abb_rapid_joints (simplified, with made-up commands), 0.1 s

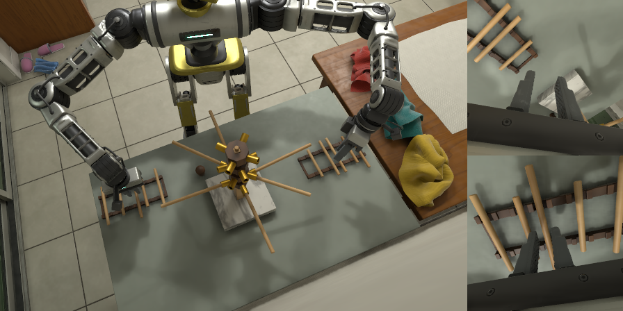R joints 68 56 -77 97 -102 86 27, 452 -290 46, -1 0 -100, 22 -98 0, 19. L joints 90 75 -86 94 106 -77 -110, 464 363 173, 20 -35 -92, 77 -53 36, 30. Torso joints 339. Base. Camera 810 37 1005, -42 2 -91, 12 99 -4
T_ROB_R: MoveAbsJ [68.2,56.1,-77.2,96.8,-102.4,86.4,27.1], v10, fine, tool0;
T_ROB_R: g_MoveTo 18.5;
T_ROB_L: MoveAbsJ [90.3,75.5,-86.3,93.6,106.4,-76.7,-109.9], v10, fine, tool0;
T_ROB_L: g_MoveTo 29.6;
Set_torso [339.4];
Set_base [0.0,0.0,0.0];

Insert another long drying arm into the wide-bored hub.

T_ROB_R: MoveAbsJ [65.9,55.2,-78.0,95.2,-104.0,83.6,26.6], v150, fine, tool0;
